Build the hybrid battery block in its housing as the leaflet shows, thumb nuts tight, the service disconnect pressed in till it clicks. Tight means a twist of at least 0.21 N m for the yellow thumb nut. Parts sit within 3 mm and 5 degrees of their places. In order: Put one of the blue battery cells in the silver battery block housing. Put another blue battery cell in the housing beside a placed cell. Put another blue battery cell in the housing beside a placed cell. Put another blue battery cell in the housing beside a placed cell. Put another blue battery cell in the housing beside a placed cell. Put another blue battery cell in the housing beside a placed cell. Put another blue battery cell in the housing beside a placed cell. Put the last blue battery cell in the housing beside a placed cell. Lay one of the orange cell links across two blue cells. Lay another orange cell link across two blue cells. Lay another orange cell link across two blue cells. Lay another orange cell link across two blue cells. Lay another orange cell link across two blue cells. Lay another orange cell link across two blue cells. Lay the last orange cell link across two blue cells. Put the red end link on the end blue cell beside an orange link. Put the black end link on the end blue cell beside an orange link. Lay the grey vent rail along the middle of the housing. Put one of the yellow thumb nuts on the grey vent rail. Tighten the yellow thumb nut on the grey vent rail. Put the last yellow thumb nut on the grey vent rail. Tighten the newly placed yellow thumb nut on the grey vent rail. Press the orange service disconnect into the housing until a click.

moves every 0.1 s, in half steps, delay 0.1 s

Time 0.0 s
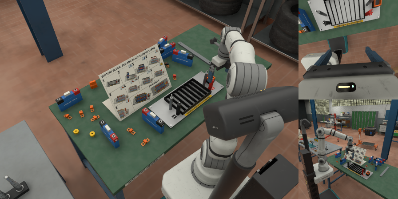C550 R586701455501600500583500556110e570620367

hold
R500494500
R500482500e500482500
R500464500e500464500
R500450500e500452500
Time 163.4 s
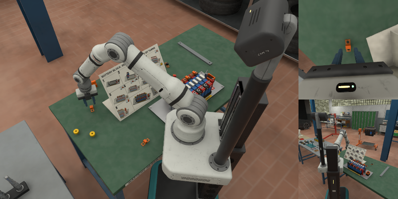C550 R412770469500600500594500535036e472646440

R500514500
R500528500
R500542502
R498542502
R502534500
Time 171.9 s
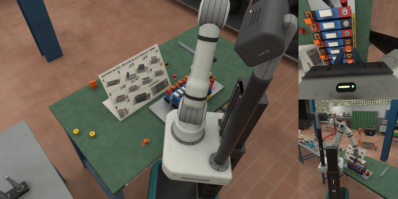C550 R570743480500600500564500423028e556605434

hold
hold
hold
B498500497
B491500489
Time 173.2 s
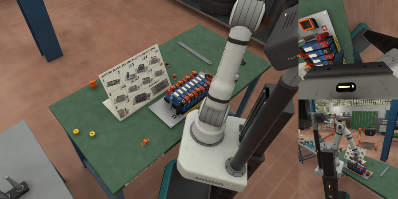C550 R608741473500600500550500413028e586605428

B469508444
B479509465
R496500503 B489512490
R494500501 B496513501
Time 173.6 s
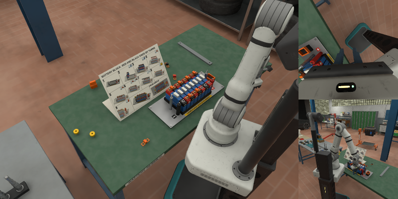C550 R635742465500600500534500406028e604605425

B500514489
R498500502 B502514468
R500500500 B503514444
B503514423
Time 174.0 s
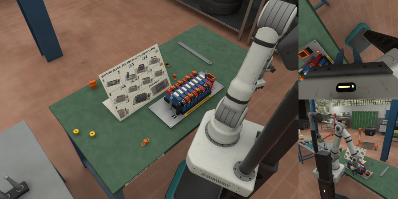C550 R637742464500600500532500405028e607605424

R502500498 B503515409
B503515404
B504515405
R500500502 B504517413
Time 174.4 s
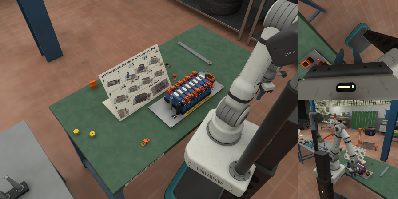C550 R649741457500600500517500401028e612605423

B504519430
B505519450
hold
R496500503
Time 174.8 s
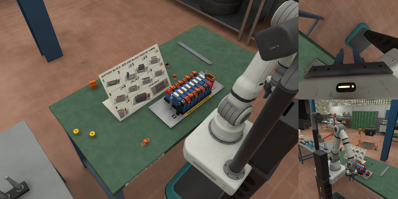C550 R659741450500600500503500400028e617605421

hold
hold
hold
hold
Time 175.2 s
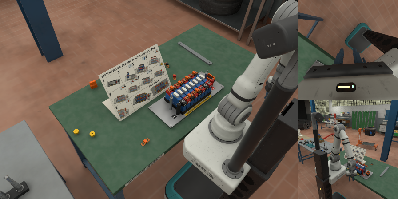C550 R660741449500600500501500400028e618605421

hold
hold
hold
B500500500
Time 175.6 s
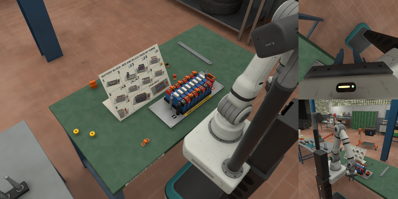C550 R660741449500600500500500400028e618605422

R500504500
R500514500e500514500
R500528500e498530498
R498542500e500544500
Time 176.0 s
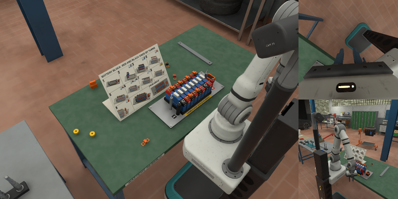C550 R660743449500600500500500400028e618605422

R500552500e507548505
R500554500e509548506
R500550500e505546503
R500544500e500544500
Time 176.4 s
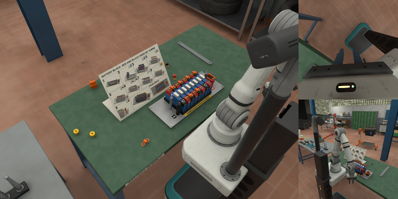C550 R660753449500600500500500400028e619615423

R500542500e498544498
R500544500e500544500
R500544500e500544500
R500544500e500544500
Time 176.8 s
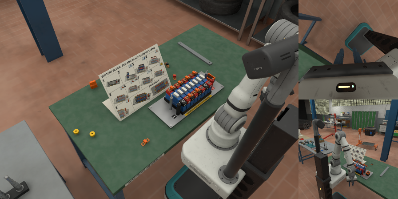C550 R660762449500600500500500400028e619623423

R500540500e498544498
R500540500e498542498
R500538500e495542497
R500530500e488540492
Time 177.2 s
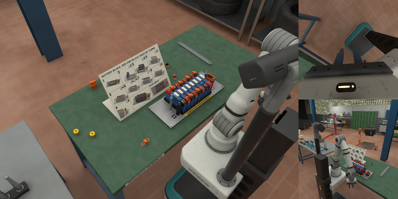C550 R660770449500600500500500400028e619632423

R500516500e491524494
hold
hold
hold
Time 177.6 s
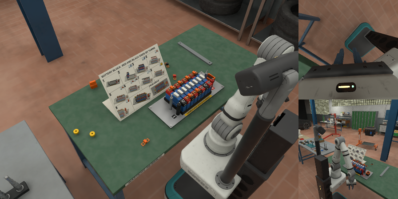C550 R660774449500600500500500400028e617637421

hold
R496482503500500500508
R493462507
R484438520500498500500
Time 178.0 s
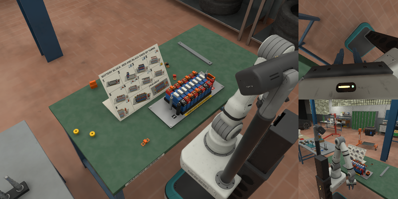C550 R660773449500600500500500400029e617637421

R470426533500496500500
R450418557500494500500
R429420575500494500500
R416432592500492502500
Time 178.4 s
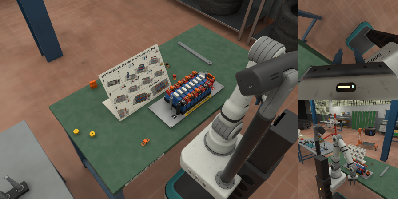C550 R654759456500600500502500400036e604634414

R408446600500490502500
R402458603500490502500
R400466604500490502500
R398472604500490502500
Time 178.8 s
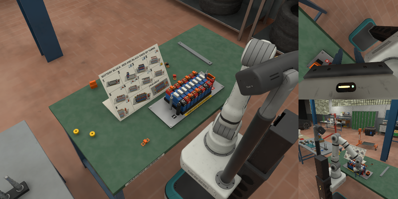C550 R636747475501600499508499400036e597633411

R396476604500490502500
R392480603502488502500
R389486600502488502500
R385490597500488502500
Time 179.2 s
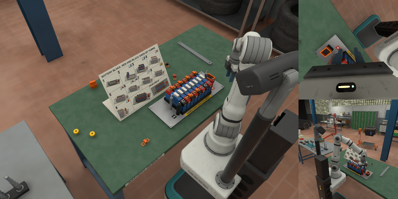C550 R615741496501600499515499401036e596634419

R382492595500488502500
R379494587500486502500
R375498578500486502500
R366502566500486502500
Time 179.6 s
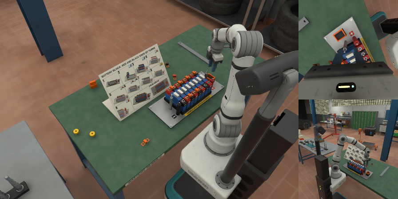C550 R592739514501600499524499403036e592636432

R362504552502484502500
R357508529502482502500
R358510502500480502500
R362514471500480502500
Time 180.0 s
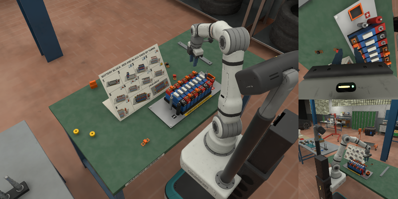C550 R561740524501600500536499407036e581641444

R370516442500482502500
R383516415500482502500
R396516398500484502500
R410518385500484502500
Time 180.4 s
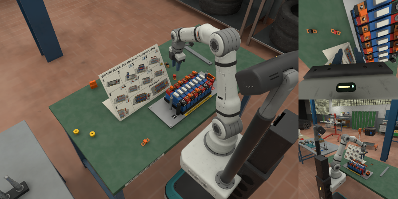C550 R538742514501600500546500411036e575641440

R420520375498486502500
R429518371498486502500
R437520368498488500500
R442520365500488500500
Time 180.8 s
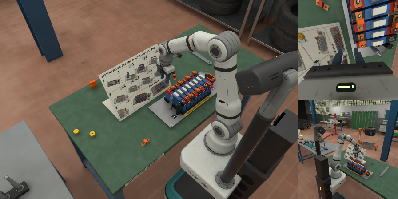C550 R522745491500600500555500416036e572638430

R446522362498488500500
R450524361498488502500
R452526361498490502500
R456528360498490500500
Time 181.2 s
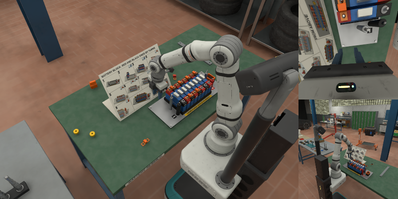C550 R510749464500600501562500421036e572636420

R458530360498490500500
R458536362498490500500
R460540363498490500500
R462548373498492500500
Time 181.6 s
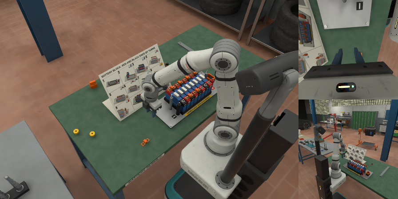C550 R501755436500600501567500426036e568636413

R469554388498492500500
R480552422
R489544453
R496534478
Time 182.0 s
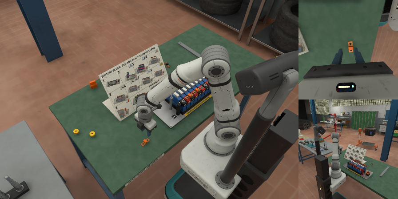C550 R495765414501600501571500429036e559639408

R498526488498498500500
R499514496
R500506498
hold
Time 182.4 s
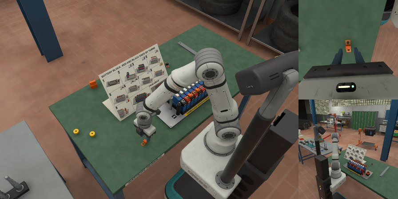C550 R494770410500600500572500430036e554640407

R500500500
hold
R500508500
R498522500
R500534500500502500500
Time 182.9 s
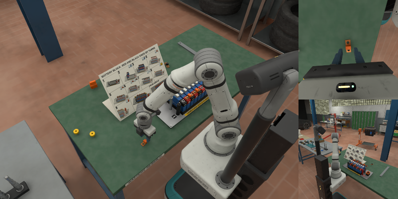C550 R494771410500600500572500430036e554641407

R500542500
R500538500
R500526500
R500514500
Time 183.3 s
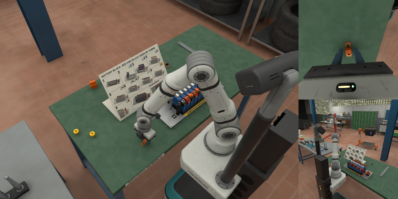C550 R494779410500600500571499429036e547644407

hold
hold
hold
R500498500500500500474
hold
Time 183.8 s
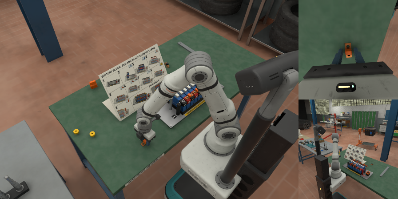C550 R494780410500600500571500429036e546644408

hold
hold
hold
hold
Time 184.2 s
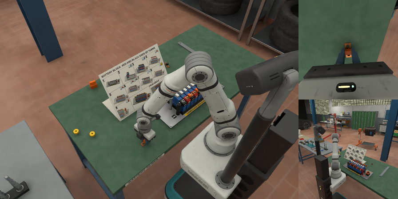C550 R494780410500600500571500429019e546644408

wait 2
R500486500
R500468500
R503438505
R507412515
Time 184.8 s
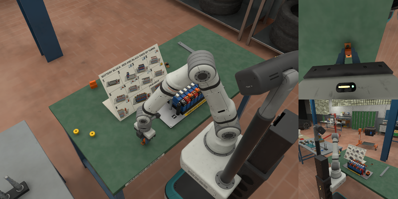C550 R494776410500600500571500429019e548643407

R518392537
R531386561
R544400587500502500500
R553418604
